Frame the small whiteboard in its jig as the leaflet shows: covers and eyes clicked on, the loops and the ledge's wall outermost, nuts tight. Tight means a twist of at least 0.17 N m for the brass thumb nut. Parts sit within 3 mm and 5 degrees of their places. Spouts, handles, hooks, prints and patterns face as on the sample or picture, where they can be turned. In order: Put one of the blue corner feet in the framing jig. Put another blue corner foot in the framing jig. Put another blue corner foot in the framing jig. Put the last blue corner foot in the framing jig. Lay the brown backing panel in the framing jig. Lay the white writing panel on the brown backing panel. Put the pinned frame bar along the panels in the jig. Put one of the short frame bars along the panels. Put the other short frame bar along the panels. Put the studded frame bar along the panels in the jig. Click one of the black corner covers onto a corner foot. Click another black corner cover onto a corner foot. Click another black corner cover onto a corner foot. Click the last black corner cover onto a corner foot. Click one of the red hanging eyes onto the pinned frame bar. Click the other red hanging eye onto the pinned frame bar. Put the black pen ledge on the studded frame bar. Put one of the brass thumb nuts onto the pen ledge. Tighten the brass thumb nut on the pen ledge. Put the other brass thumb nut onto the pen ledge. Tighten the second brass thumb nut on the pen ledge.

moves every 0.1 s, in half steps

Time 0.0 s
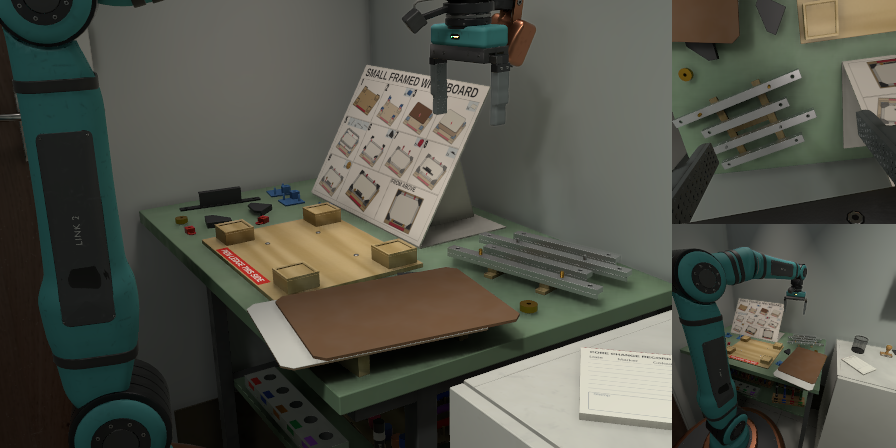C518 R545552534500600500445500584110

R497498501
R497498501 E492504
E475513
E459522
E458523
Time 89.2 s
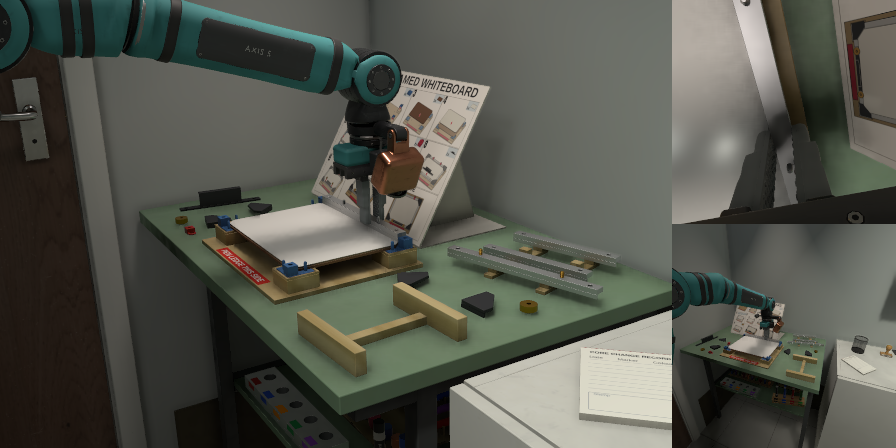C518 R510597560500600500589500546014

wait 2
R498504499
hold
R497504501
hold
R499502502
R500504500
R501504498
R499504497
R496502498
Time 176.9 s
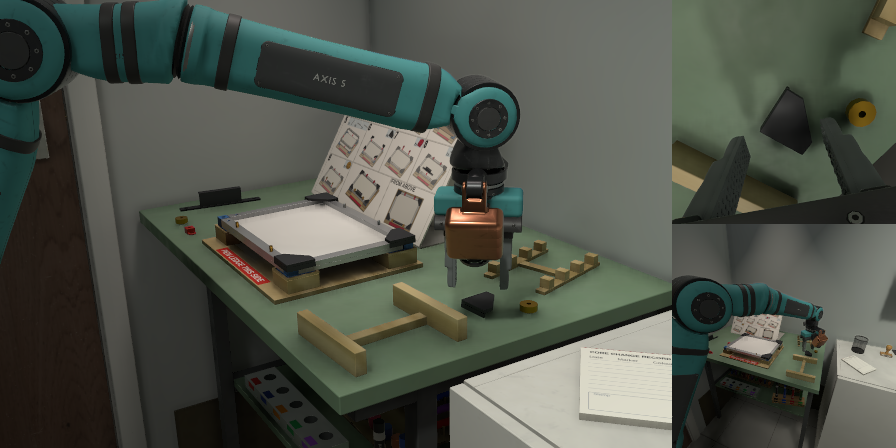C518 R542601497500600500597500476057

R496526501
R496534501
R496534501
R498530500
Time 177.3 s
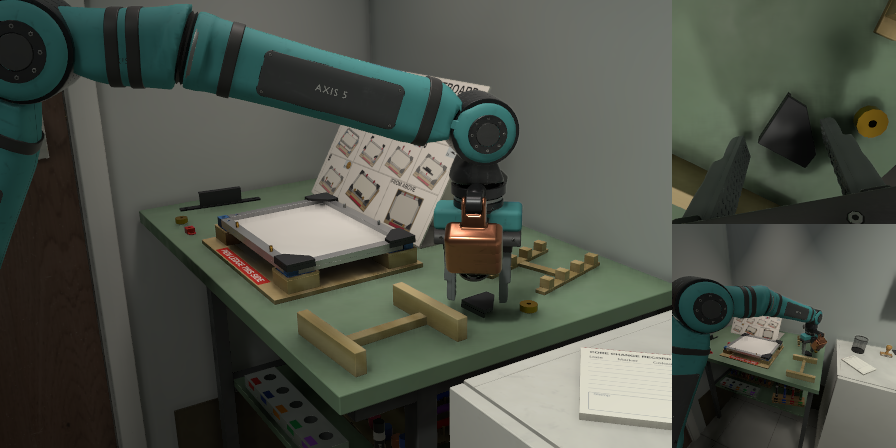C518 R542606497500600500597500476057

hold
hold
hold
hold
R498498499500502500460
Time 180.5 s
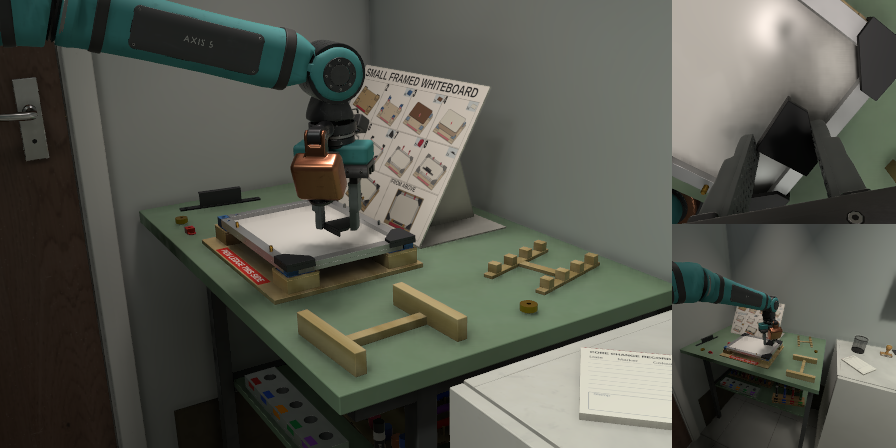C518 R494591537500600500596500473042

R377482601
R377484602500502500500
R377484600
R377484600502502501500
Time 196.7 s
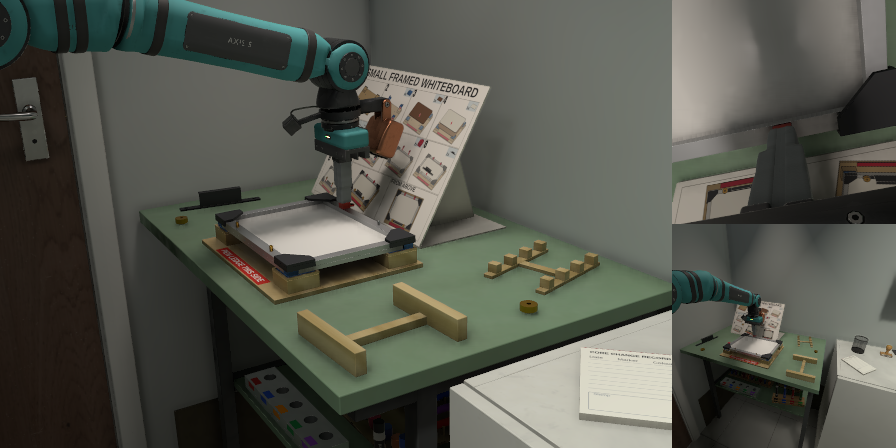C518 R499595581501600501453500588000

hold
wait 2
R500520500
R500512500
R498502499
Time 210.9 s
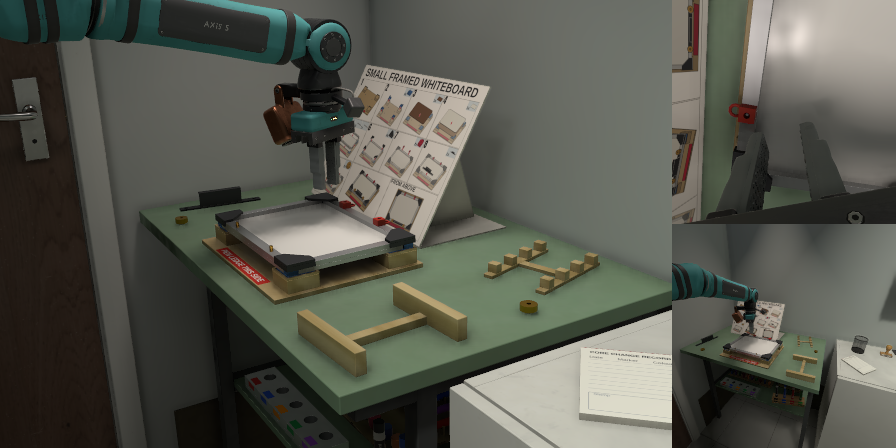C518 R490586578501600500440500420026

R393504607501446502500
R393502608501446502500
R393502607500446500500
R392502605500446500500
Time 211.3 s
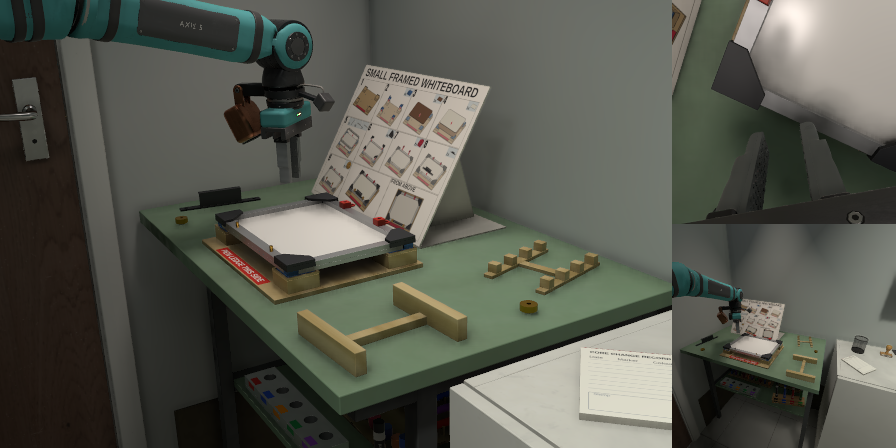C518 R474587595500600500465500406026

R392504605501444502500
R393502605502444501500
R394502605502446502500
R396504606502446502500
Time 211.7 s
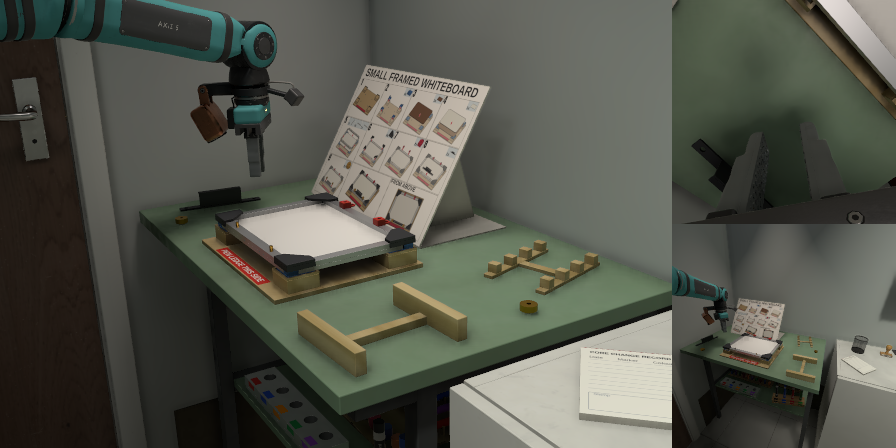C518 R458588611500600500493500400026

R395506603502446500500
R402514598500448500500
R411522587500454500500
R434532565500464502500
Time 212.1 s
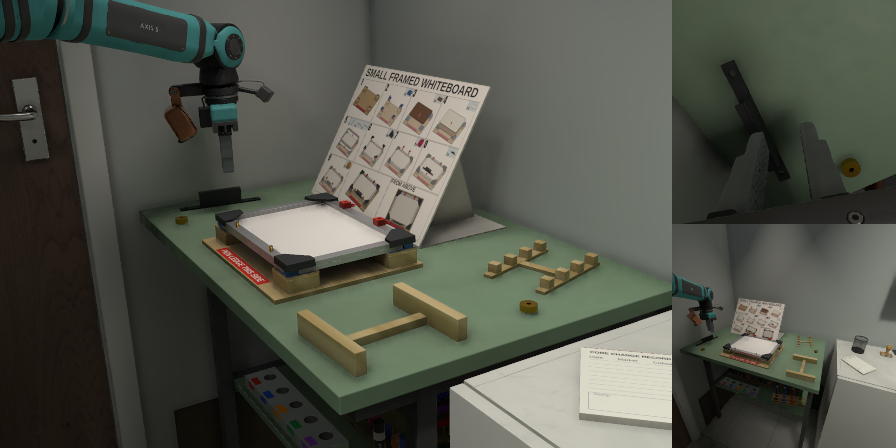C518 R443590627501600500521499402026

R459536540502474502500
R478528519501484502500
R492516506502492501500
R496504501
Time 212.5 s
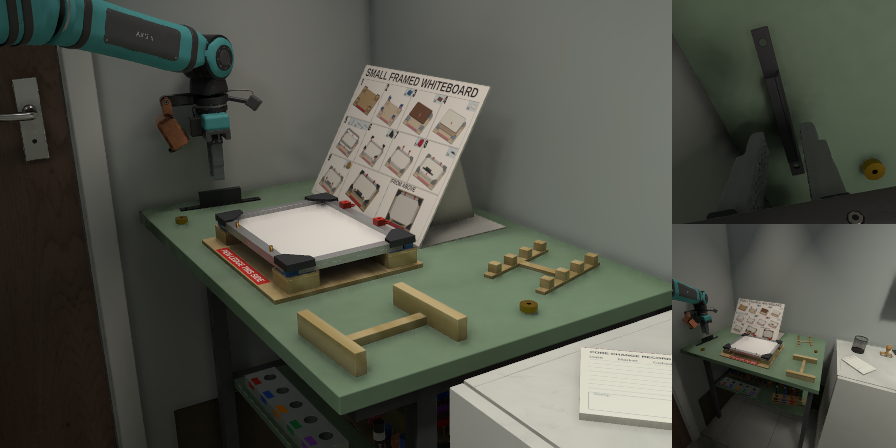C518 R438595632500600500532500405026

hold
hold
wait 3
R501498496
R502496494
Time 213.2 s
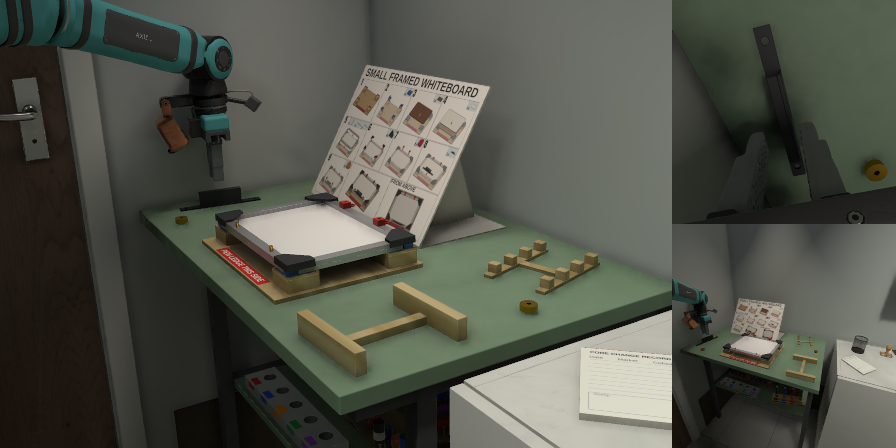C518 R438595632500600500533500405026

hold
R501496496
hold
hold
R501508498
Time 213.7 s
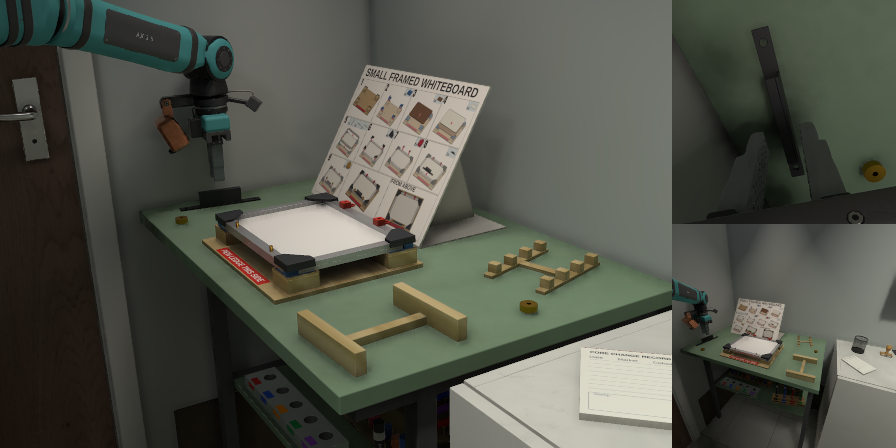C518 R438595632500600500532500405026

R501520498
R501536498500498500500
R501546498
R499546497
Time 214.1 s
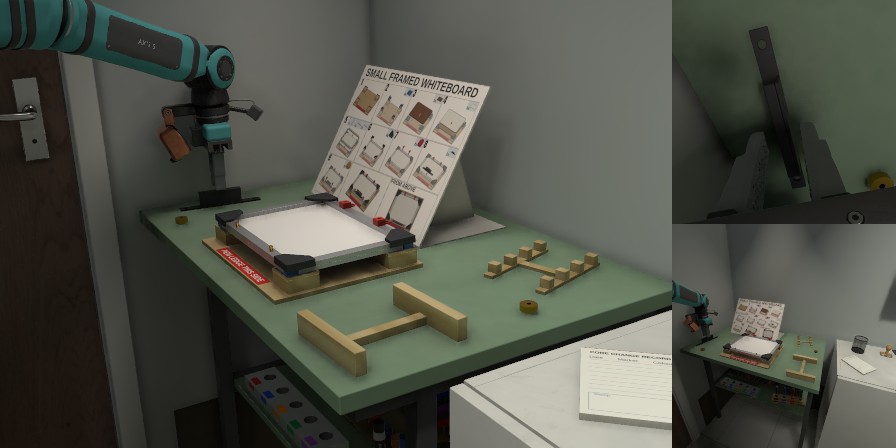C518 R438599632500600500533500406026

R499538497
R499524497
hold
hold
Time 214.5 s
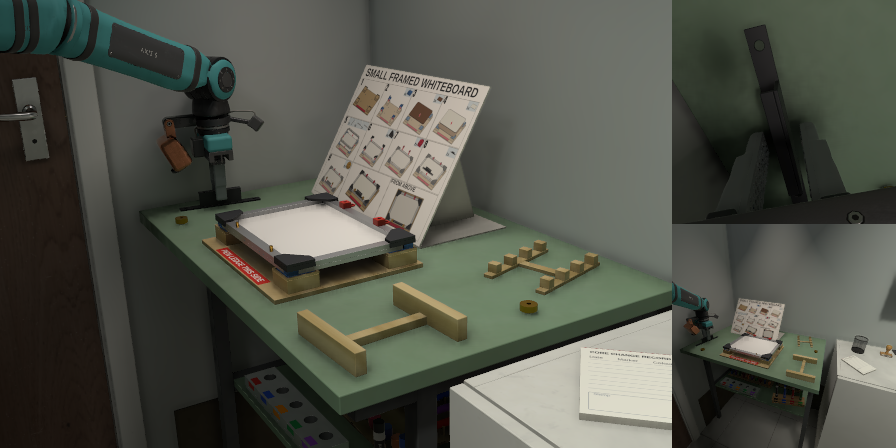C518 R438605632500600500533500406026

hold
hold
R499496497500500500473
hold
hold
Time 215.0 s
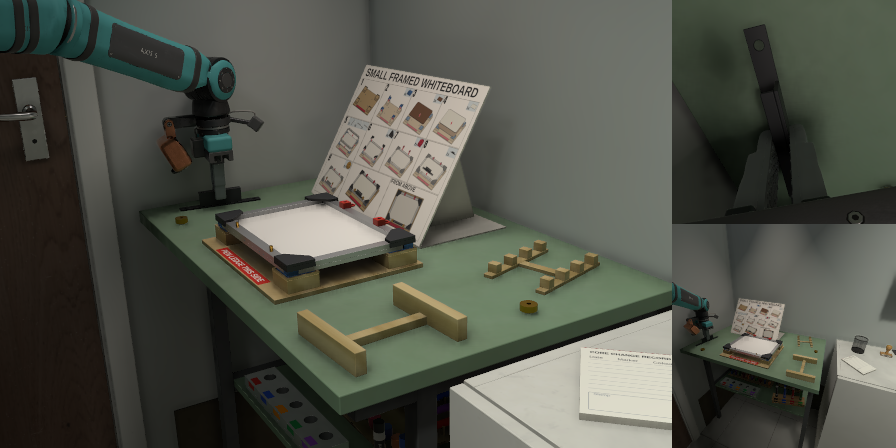C518 R438605632500600500533500406010

hold
hold
R501498498
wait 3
R499478496500502500500
R500460494500504500500
R505440479500514500500
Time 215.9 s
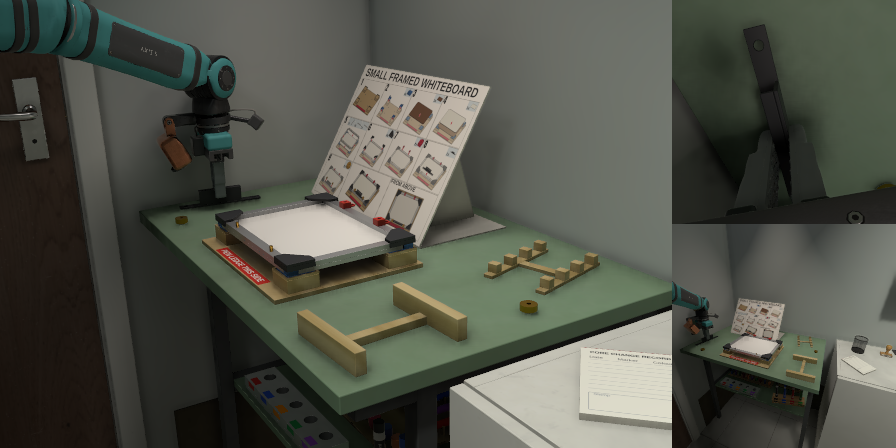C518 R438604632500600500533500406010

R510434459500526500500
R519438430500540500500
R525446405500548500500
R530458388500552500500
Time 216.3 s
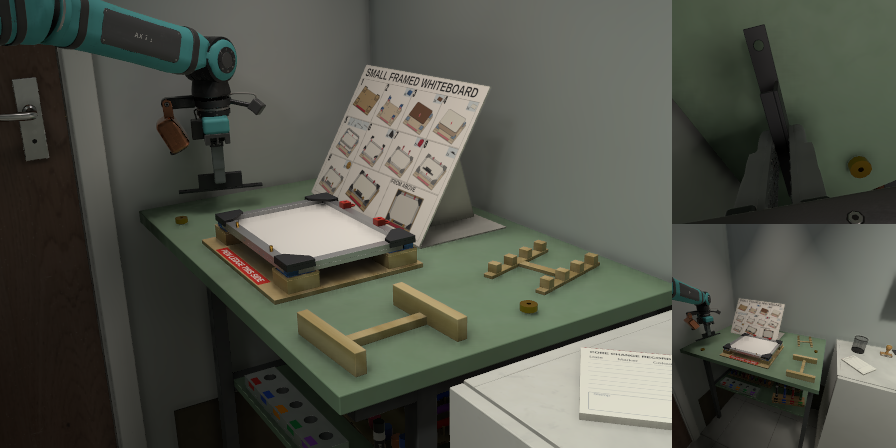C518 R440594624500600500516500401010

R532468380500554500500
R534476377500554500500
R533478377500554498500
R534480376500554498500
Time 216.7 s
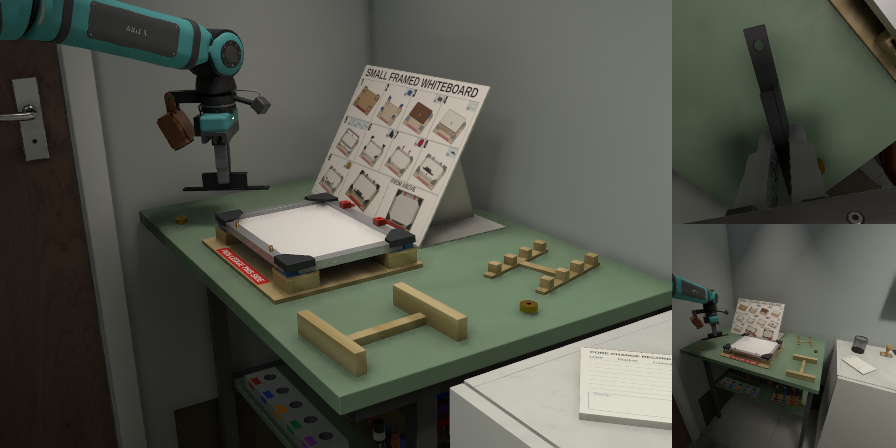C518 R446590606500600500488500401010

R533480375500554498500
R533482375500554500500
R534482375498554501500
R533482376498554501500
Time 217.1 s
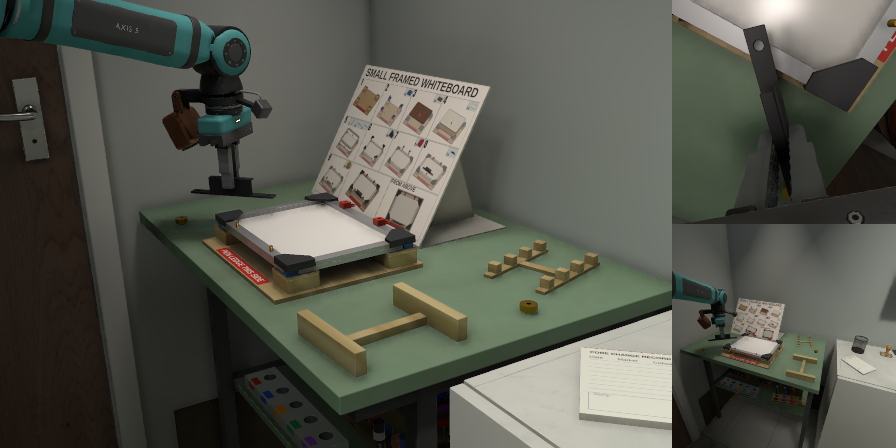C518 R450588589500600501464501407010

R533482376498554501500
R532482375499554498500
R534482376499554498500
R533482375499554498500
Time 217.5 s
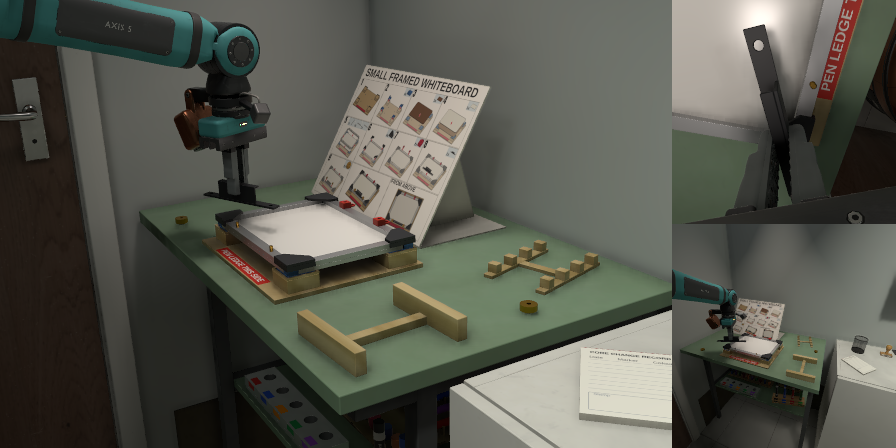C518 R456585568500600501436500423010

R533486378500554500500
R531496386500552500500
R528508399499546499500
R519522426498536499500
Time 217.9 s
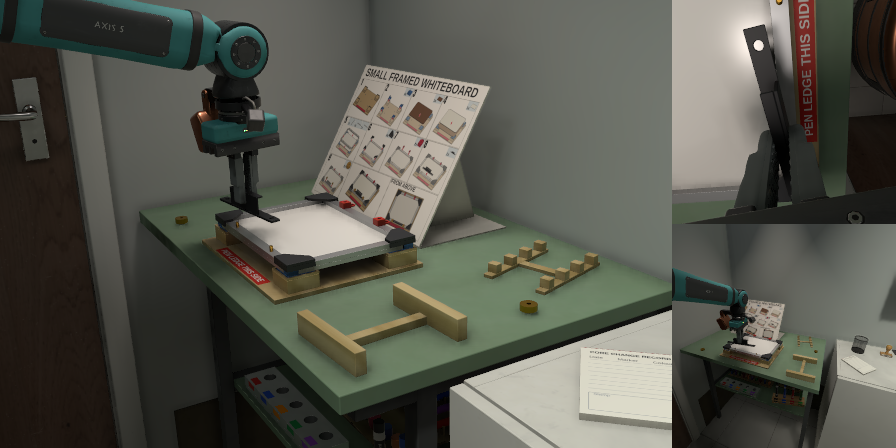C518 R461584551500600501417500444010

R511530455498524499500
R505526477
hold
R497506496500502500500
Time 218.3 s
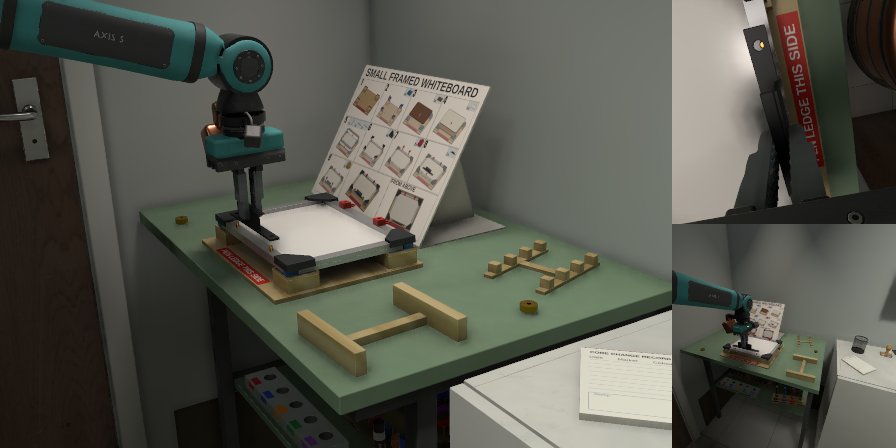C518 R463588545500600500412500453010

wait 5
R497498501
hold
hold
R497500501
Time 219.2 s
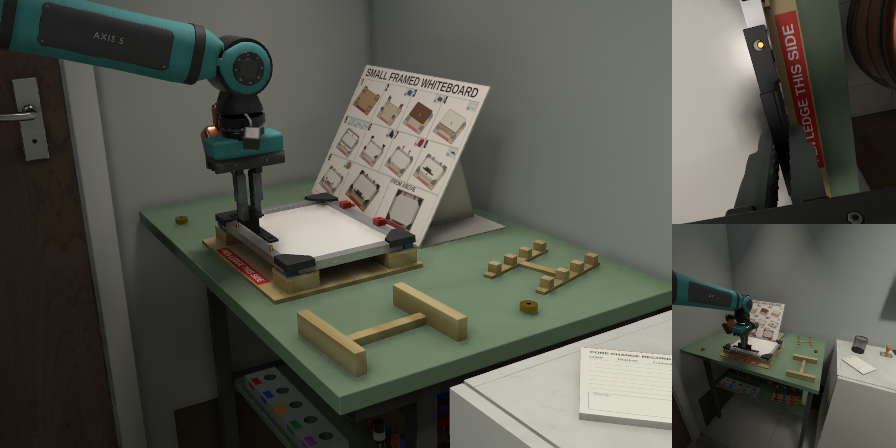C518 R463589545500600500412500453010

R497504501
R498508499
R500512500
R500512500
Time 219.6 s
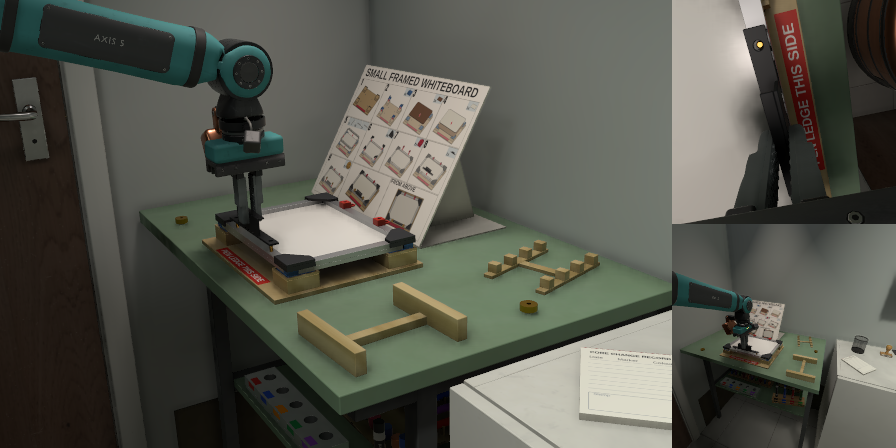C518 R463590545500600500412500453010

R498514499
R498512499
R498514499
R498510499
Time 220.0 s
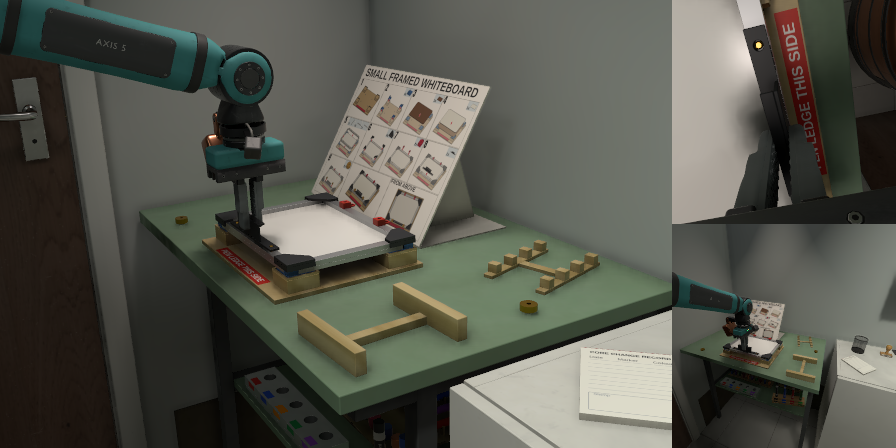C518 R463593545500600500412500453010

hold
hold
hold
hold
R498498499500500500510
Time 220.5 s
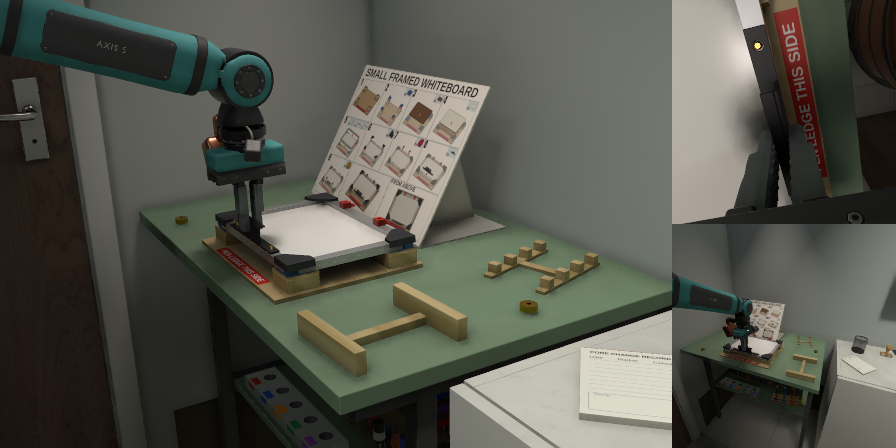C518 R463593545500600500412500453010

R498498499500500500508
hold
hold
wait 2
R497482501500500500519
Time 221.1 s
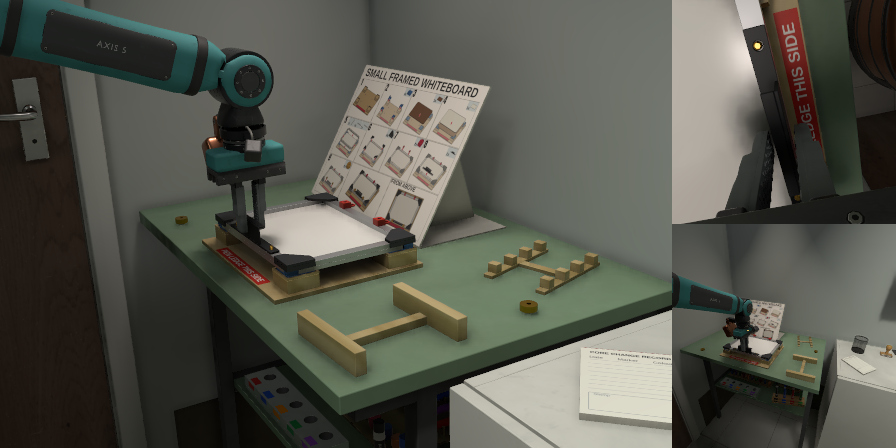C518 R463593545500600500412500453018

R496464503500498500500
R487452516500492500500
R475450534500486500500
R457462563500478500500
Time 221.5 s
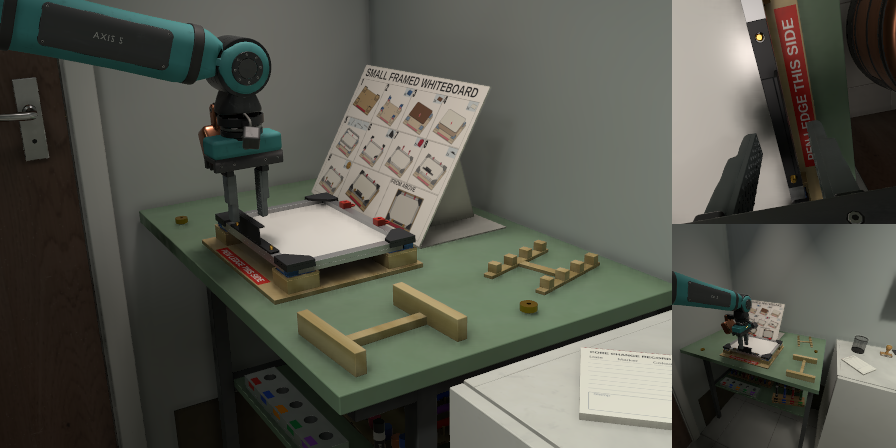C518 R461588547500600500413500451037

R440478590500470500500
R427496610500464500500
R419508619500462500500
R417516623500462500500
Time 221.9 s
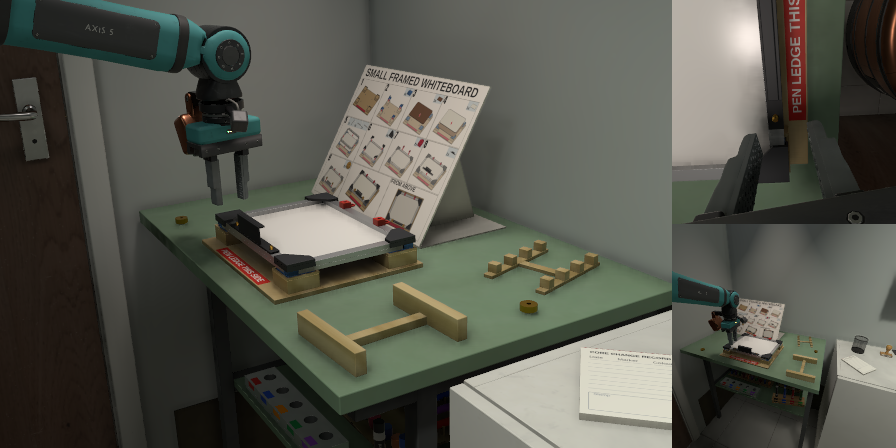C518 R452586562500600500423500437037

R415520624502462501500
R415524625501460501500
R414524626501460501500
R415526626501460501500
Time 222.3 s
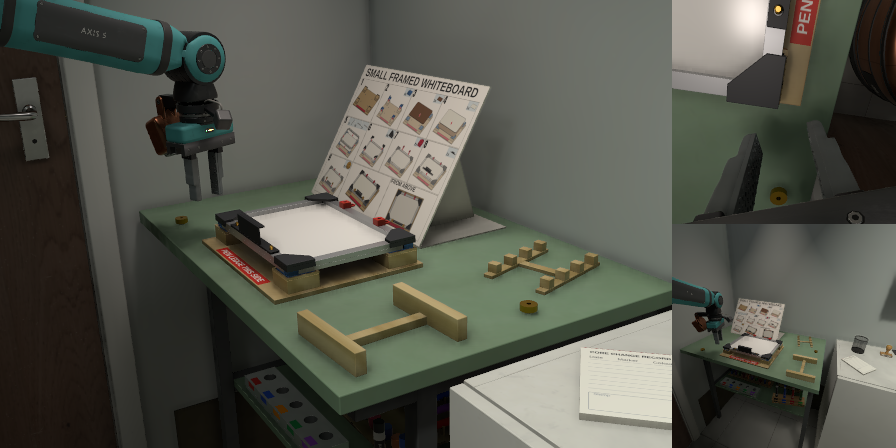C518 R439589581500600499437500422037

R416528625501460502500
R422534617503462500500
R431540602503466501500
R449544576502474499500
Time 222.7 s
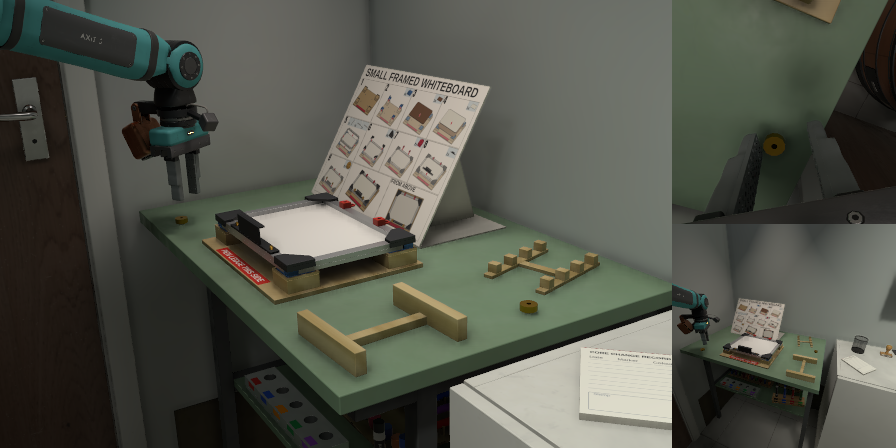C518 R427594599500600499454500411037

R468544546502480499500
R484532523
R492518508501494502500
hold
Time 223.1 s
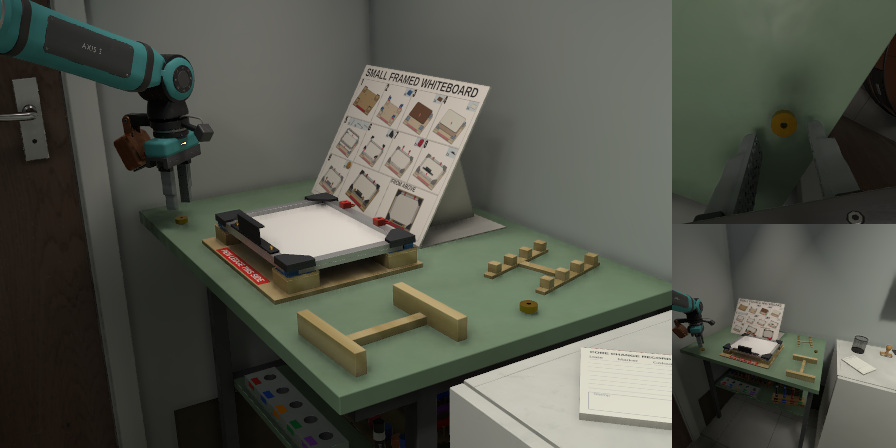C518 R423600605501600500462500408037

hold
hold
R499498498
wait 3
R501498497
hold
hold
R499506498
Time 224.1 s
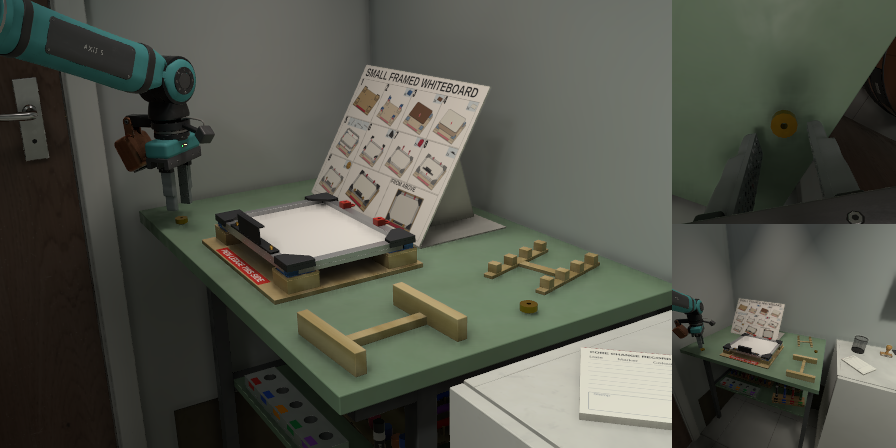C518 R423601605500600500462500408037

R499514498
R499528498
R499534498
R499534498
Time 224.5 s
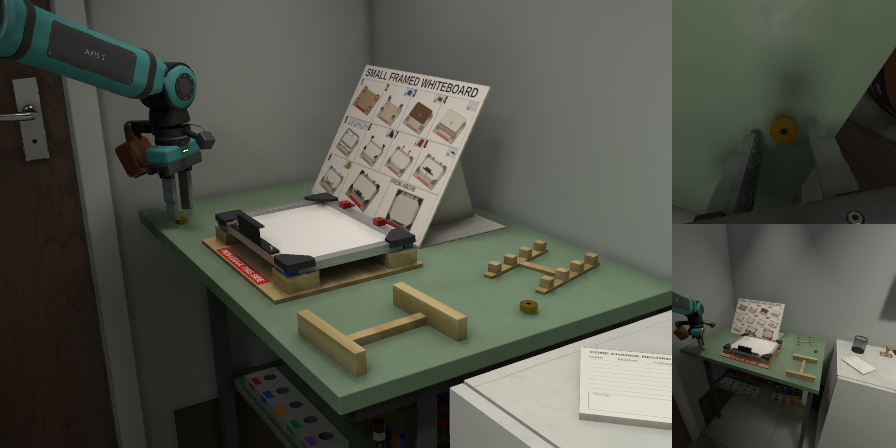C518 R423604605500600500462500408037

R499528498
R499518498
hold
hold
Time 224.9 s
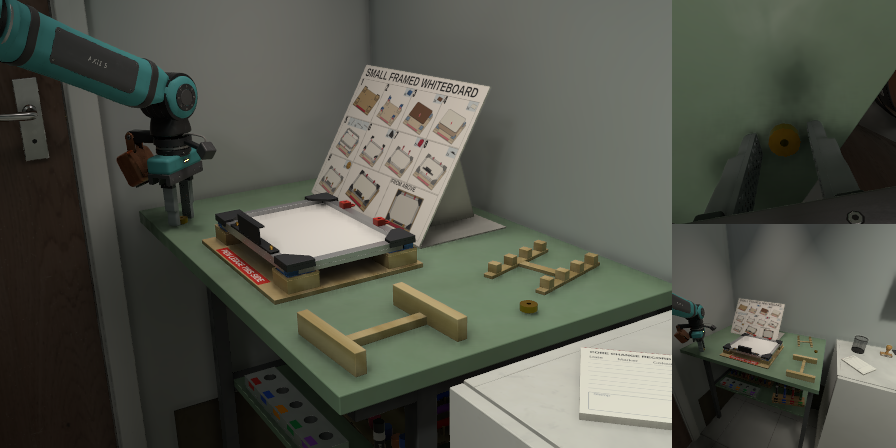C518 R423608605500600500462500408037

hold
hold
R498498496502500499463
hold
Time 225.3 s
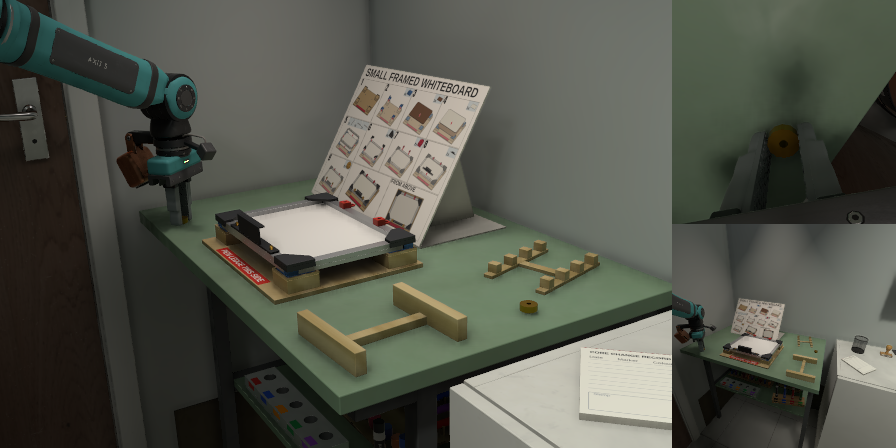C518 R423608605500600500462500408023

hold
R501498497500500500500
hold
hold
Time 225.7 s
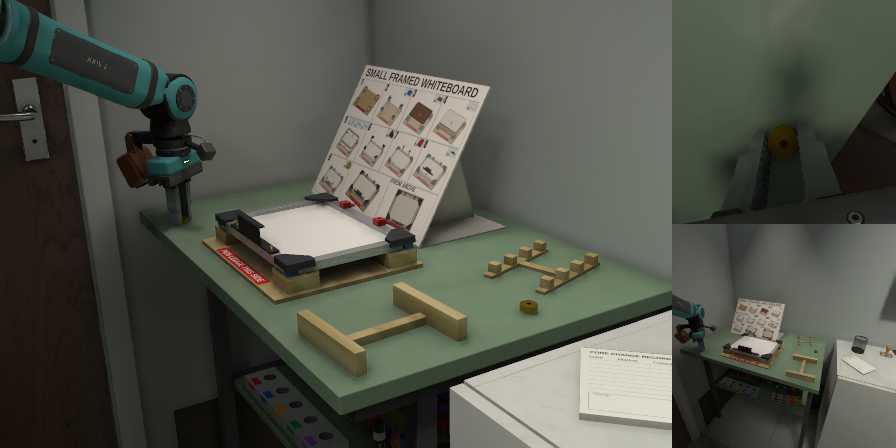C518 R423608605500600500462500408022

R499498498
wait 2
R499480498
R500462496500498500500
R508442484500488500500
R521432467500478500500
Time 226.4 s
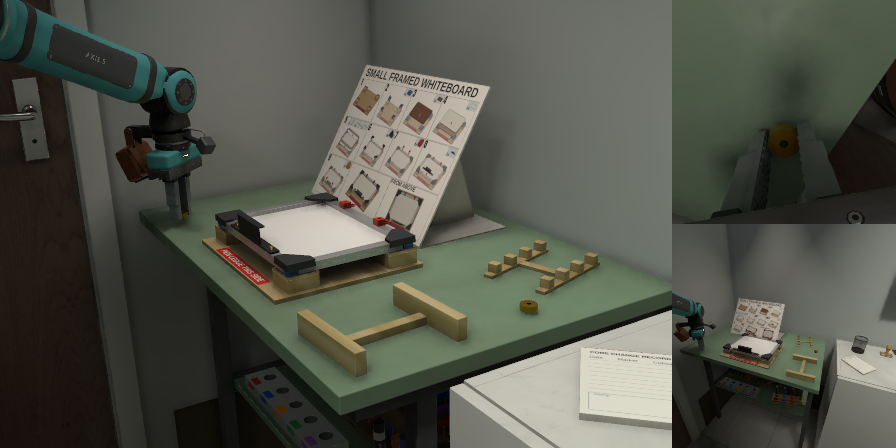C518 R424604605500600500463500407022

R541430441500468500500
R559434417500460500500
R572444396500456500500
R578452387500454500500
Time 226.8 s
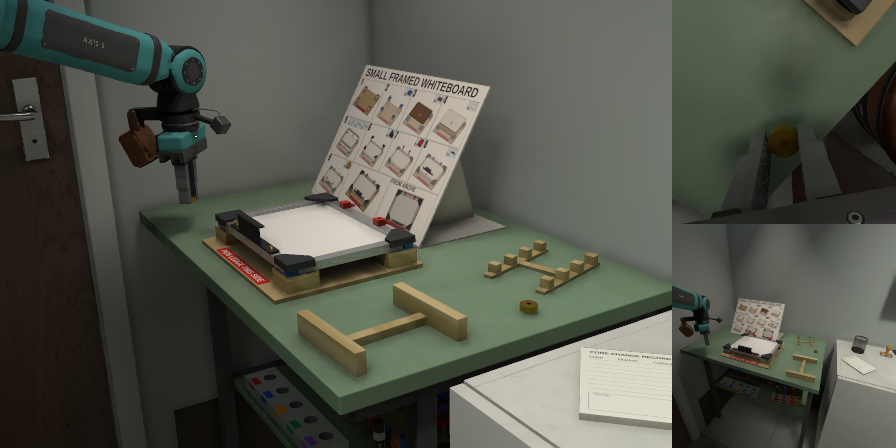C518 R431595595500600501481500402022

R581458383500452498500
R584464382500452498500
R582468380498450498500
R582472382498452498500
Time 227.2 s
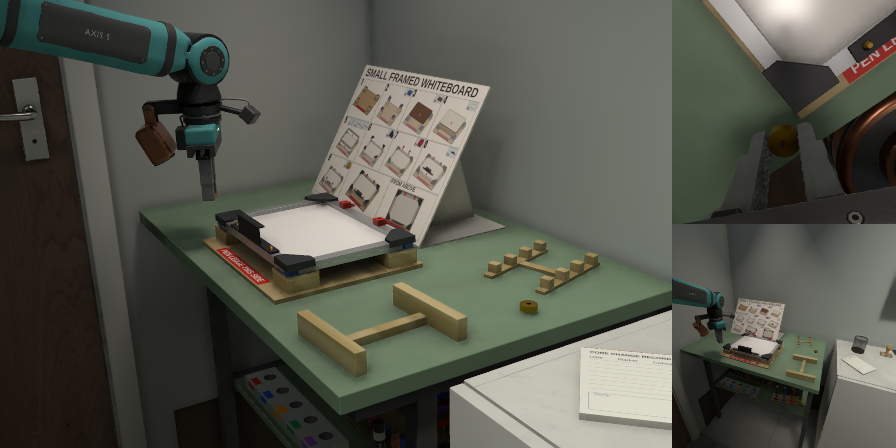C518 R444589577500600501507501400022

R573484395498458498500
R560498411498464498500
R542516439498474500500
R525528463498482500500
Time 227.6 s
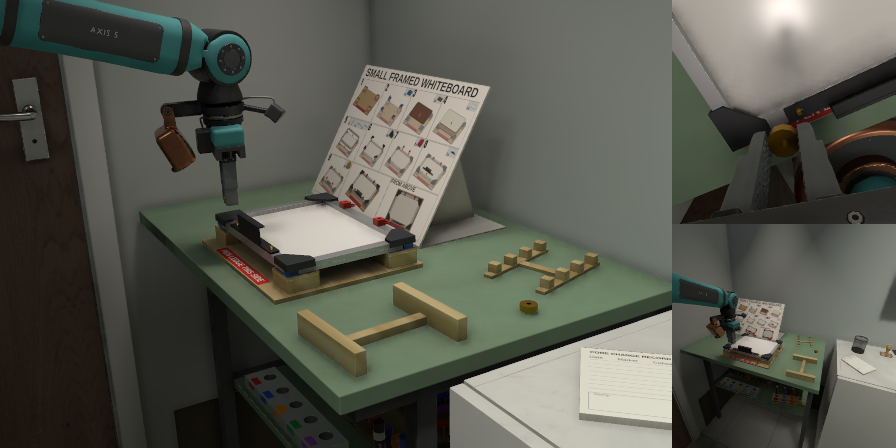C518 R454588563500600501527501404022

R511526482
hold
R499504496500498500500
hold
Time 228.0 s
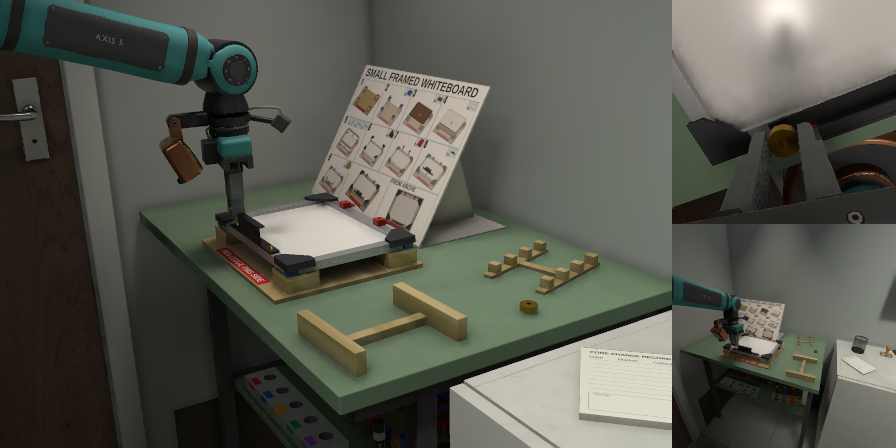C518 R455591561500600500531500405022

hold
hold
R498502499501500496509
R498508499504500493500
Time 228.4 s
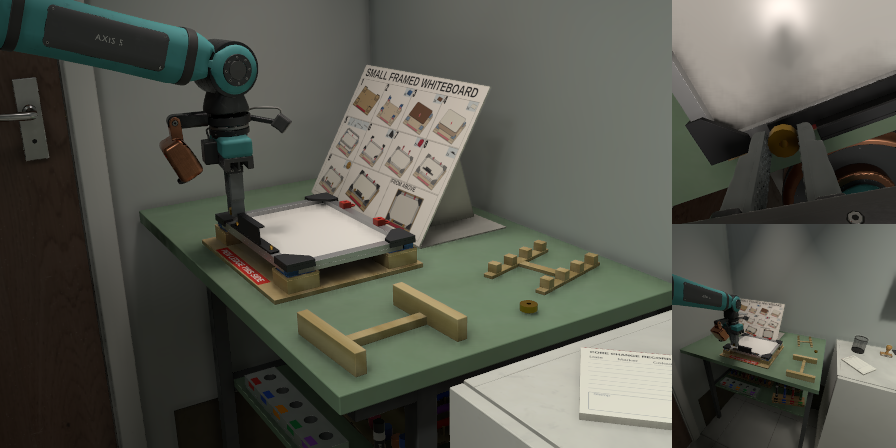C518 R455591560500600500531500405023

R496510499504500493509
R496510499
R499510497501500498509
R498510499
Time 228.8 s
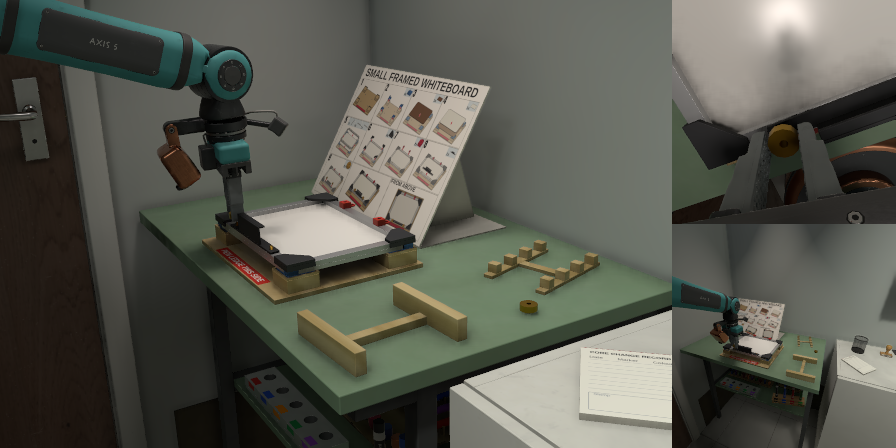C518 R455593560503600502531501405023

R500508500
R498508499
hold
hold
